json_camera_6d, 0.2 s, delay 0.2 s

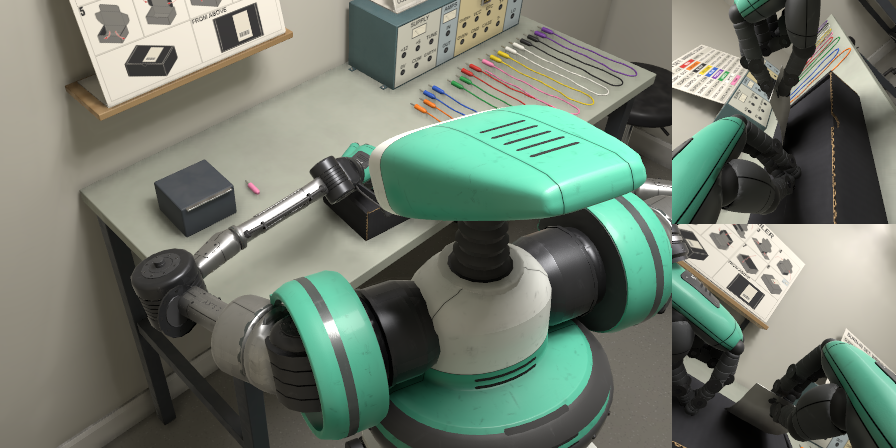R 154 -133 1415, -47 4 88, -38 -91 -17, 0, tips 15 41 124, 24 52 126, 7 52 125, -10 43 56, -22 42 51. L 69 -78 1438, 3 36 93, -55 78 -29, 0, tips 14 -46 122, 24 -52 126, 6 -53 125, -10 -43 56, -22 -42 51. Base. Camera 1862, 0 -73 -68
{"right": {"position": [0.154, -0.133, 1.415], "rotation": [-0.791, 0.417, -0.447, -0.385, -0.908, -0.166], "gripper": 0.000, "thumb": [0.015, 0.041, 0.124], "index": [0.024, 0.052, 0.126], "middle": [0.007, 0.052, 0.125], "ring": [-0.010, 0.043, 0.056], "little": [-0.022, 0.042, 0.051]}, "left": {"position": [0.069, -0.078, 1.438], "rotation": [0.834, 0.507, -0.219, -0.551, 0.783, -0.287], "gripper": 0.000, "thumb": [0.014, -0.046, 0.122], "index": [0.024, -0.052, 0.126], "middle": [0.006, -0.053, 0.125], "ring": [-0.010, -0.043, 0.056], "little": [-0.022, -0.042, 0.051]}, "base": [0.000, 0.000, 0.000]}

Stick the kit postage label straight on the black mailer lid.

{"right": {"position": [0.150, -0.142, 1.415], "rotation": [-0.796, 0.415, -0.441, -0.253, -0.890, -0.380], "gripper": 0.000, "thumb": [0.015, 0.053, 0.119], "index": [0.022, 0.046, 0.124], "middle": [0.006, 0.046, 0.122], "ring": [-0.010, 0.042, 0.057], "little": [-0.022, 0.041, 0.051]}, "left": {"position": [0.044, -0.095, 1.428], "rotation": [0.787, 0.573, -0.227, -0.612, 0.679, -0.407], "gripper": 0.023, "thumb": [0.015, -0.025, 0.125], "index": [0.024, -0.071, 0.126], "middle": [0.007, -0.070, 0.126], "ring": [-0.010, -0.041, 0.064], "little": [-0.022, -0.040, 0.057]}, "base": [0.000, 0.000, 0.000]}
